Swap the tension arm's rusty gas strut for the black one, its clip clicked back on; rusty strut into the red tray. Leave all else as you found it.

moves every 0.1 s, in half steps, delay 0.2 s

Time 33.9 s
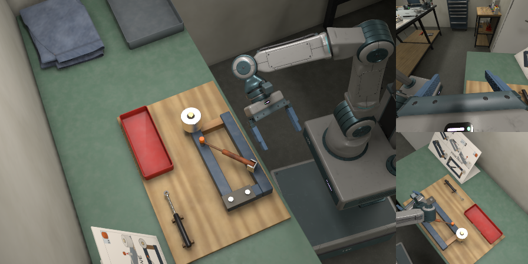C557 R536791426542552426415495448110e598745475

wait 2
R496502494500502500500
R488506486498506502500
R483510478498510504500
R475512469498514504500
R467512461496520504500
R459516453496524506500
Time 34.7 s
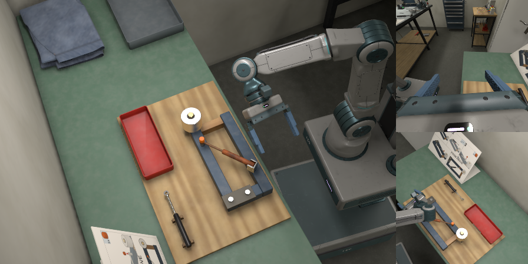C557 R534793422538552424413493452110e598745474

R453518449494528506500
R447520445494532506500
R441520445494538504500
R437522445494542502500
R431524450494546502500
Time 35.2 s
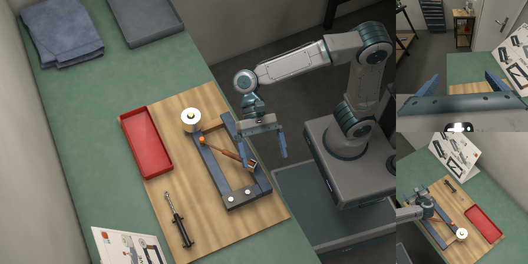C557 R522797409517550415404488474110e597746473

R427526456494550500500
R429528464496554496500
R431534474496558494500
R432540486496560492500e496500506
R434546504498560490500e492500510
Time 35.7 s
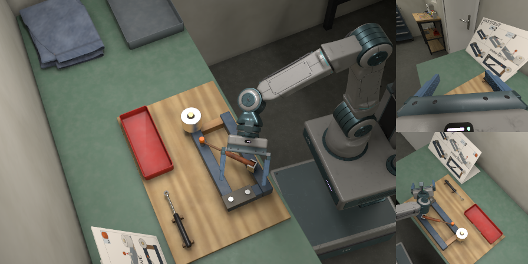C557 R505804398480547414402489517110e596746472

R421556524500572488500e484502516
R407572544502584484500e471504523
R400578572504592482500e459506537
R404576600506590482500e451508553
R419562618508578482500e450512567
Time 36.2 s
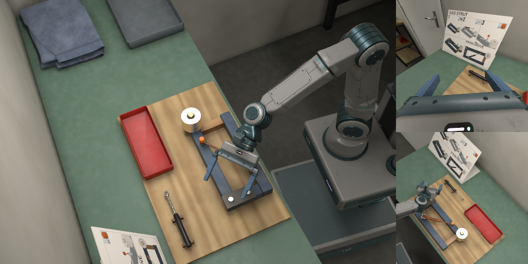C557 R491814400451549428416495554110e593746472

R447546615508558482500e460514569
R466528603508546484500e468516569
R478520602506542484500e476518573
R488514600504536484500e484520574
R500508594504532484500e492520570
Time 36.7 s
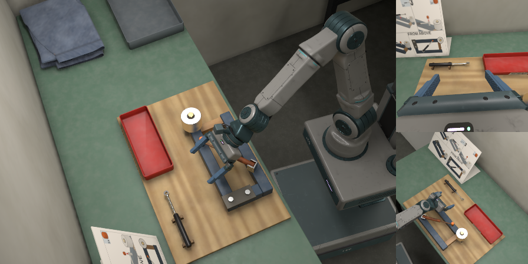C557 R475826427428562468459499591110e583749488

R508504586504530484500e499518564
R514500576504526484500e503518558
R516498566502520486500e505516550
R517496556502516488500e509514544
R517496548502514490500e509512534
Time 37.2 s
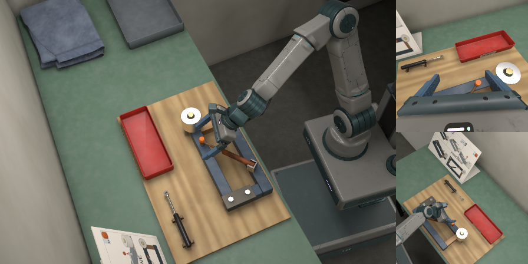C557 R476828450432573489484500599110e581754506

R515496536502510492500e507510526
R511496524500508494500e506508518
R506498512
hold
R500500500
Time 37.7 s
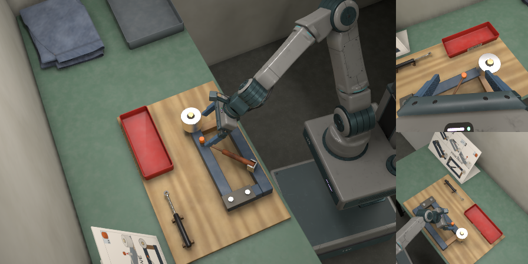C557 R480827460437577496494500600110e583757514

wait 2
R496506500500500500460
R492516500500500500460
R488526500500500500460
R486536502500500498461
R486542502
R486548502
